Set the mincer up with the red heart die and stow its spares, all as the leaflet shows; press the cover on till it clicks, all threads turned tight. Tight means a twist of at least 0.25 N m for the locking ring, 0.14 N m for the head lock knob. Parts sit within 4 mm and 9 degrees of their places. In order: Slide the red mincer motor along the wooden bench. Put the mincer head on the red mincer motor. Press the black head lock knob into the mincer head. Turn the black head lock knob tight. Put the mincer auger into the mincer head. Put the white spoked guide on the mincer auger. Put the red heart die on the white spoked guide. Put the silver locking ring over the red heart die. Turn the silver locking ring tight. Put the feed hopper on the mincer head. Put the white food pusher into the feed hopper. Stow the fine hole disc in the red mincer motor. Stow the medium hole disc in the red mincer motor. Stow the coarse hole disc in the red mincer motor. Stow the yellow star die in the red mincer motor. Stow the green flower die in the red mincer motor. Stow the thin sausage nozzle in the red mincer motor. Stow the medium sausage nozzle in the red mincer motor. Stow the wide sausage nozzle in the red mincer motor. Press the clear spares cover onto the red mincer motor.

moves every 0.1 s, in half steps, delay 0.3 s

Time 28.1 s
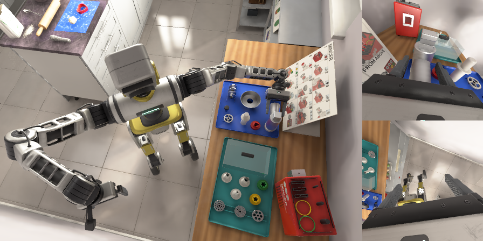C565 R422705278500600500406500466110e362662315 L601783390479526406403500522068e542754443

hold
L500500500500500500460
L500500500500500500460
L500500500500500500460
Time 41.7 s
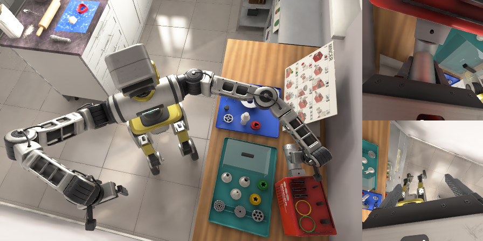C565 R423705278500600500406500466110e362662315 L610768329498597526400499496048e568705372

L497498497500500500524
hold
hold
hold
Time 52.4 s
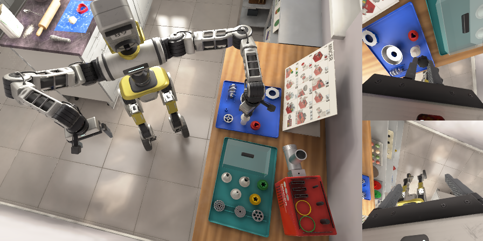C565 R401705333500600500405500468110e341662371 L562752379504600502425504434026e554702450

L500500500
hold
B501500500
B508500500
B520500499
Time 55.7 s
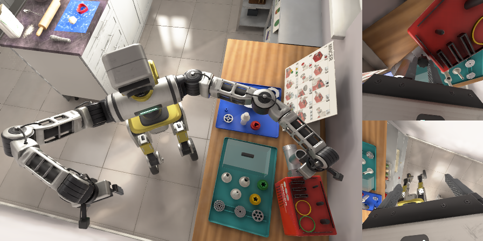C565 R418705279500600500405500469110e359662318 L610759311500600500422500438026e566704368

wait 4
L499500502
hold
hold
hold
L498510504
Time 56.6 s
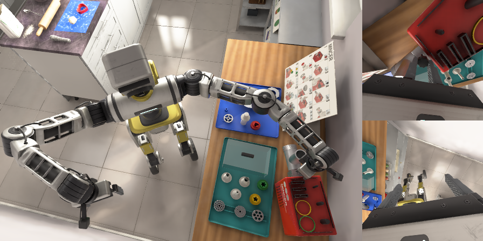C565 R418705279500600500405500469110e359662318 L610759311500600500422500438026e566704368

L498518510498498499500
L499520508
L499522506
L499524506
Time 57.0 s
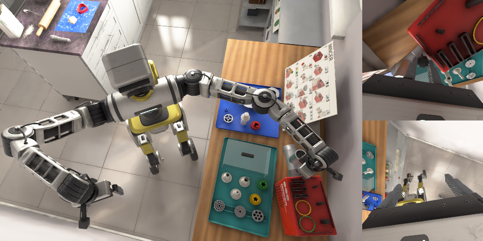C565 R418705279500600500405500469110e359662318 L609760311500600500422500438026e566704369

hold
hold
L499512506
L499504506
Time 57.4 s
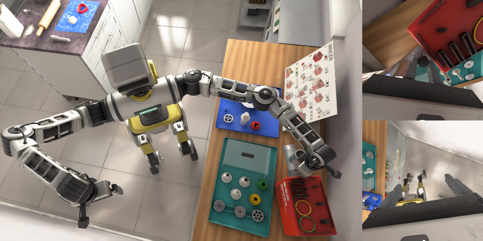C565 R418705279500600500405500469110e359662318 L609760311501600496422498437026e567705372

L499502506
L499502506
hold
hold
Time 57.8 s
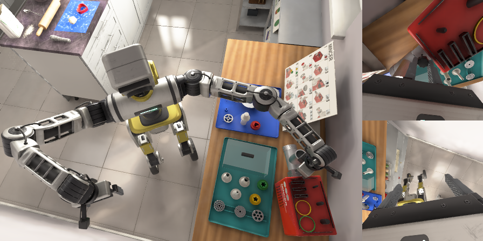C565 R418705279500600500405500469110e359662318 L609760311500600498422499437026e567705372

hold
hold
hold
L501504498
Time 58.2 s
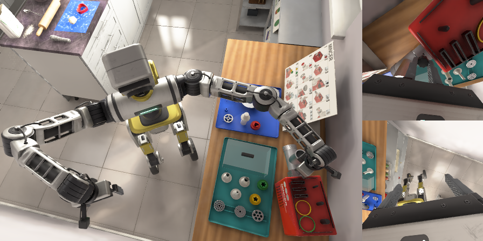C565 R418705279500600500405500469110e359662318 L609760312500600499422500437026e567705371

L501510498499498497500
L501512498
L500512500
hold
hold
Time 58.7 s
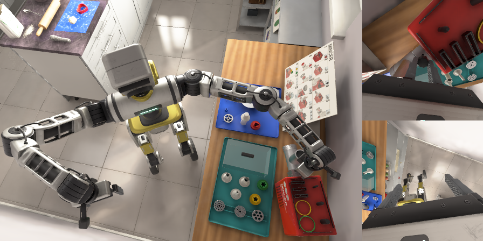C565 R418705279500600500405500469110e359662318 L609762312502600499423501437026e567705372

L500494500
L500486500
L498486499
L498492499
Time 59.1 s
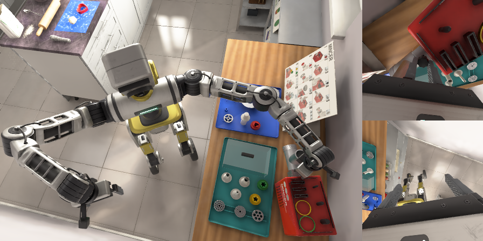C565 R418705279500600500405500469110e359662318 L609762312502600499423501436026e567705372

hold
hold
hold
L500500500
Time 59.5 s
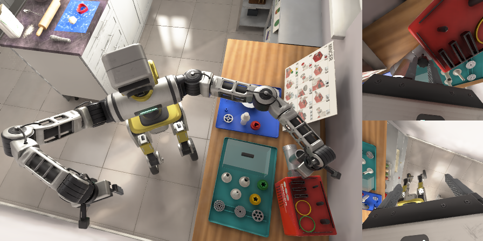C565 R418705279500600500405500469110e359662318 L609760312502600499423501437026e567704372

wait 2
L499506502500498500500
L499512502
L499514502
L500512500
hold
L500506500
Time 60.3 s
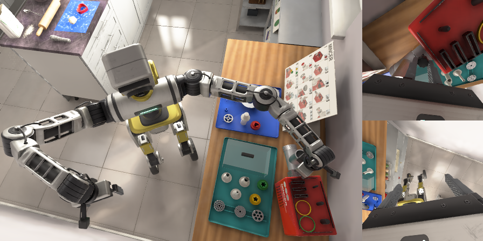C565 R418705279500600500405500469110e359662318 L609762312502600499423501436026e568705372

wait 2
L502496501
L502486501
L500486500
L498492499
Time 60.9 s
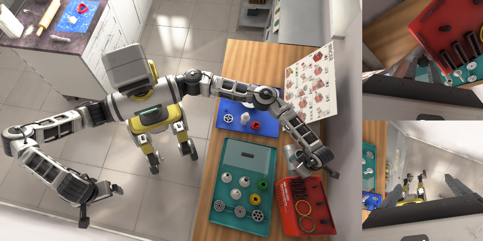C565 R418705279500600500405500469110e359662318 L609762312502600499423501436026e568705372

hold
hold
hold
hold
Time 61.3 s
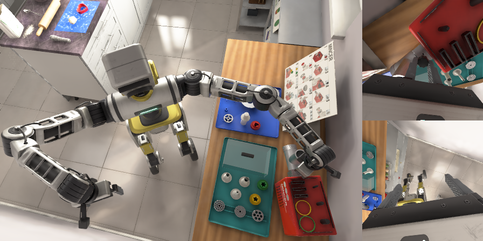C565 R418705279500600500405500469110e359662318 L609760312502600499423501436026e568705372

hold
L503506499
L503512497
L503514497
L501512498
hold
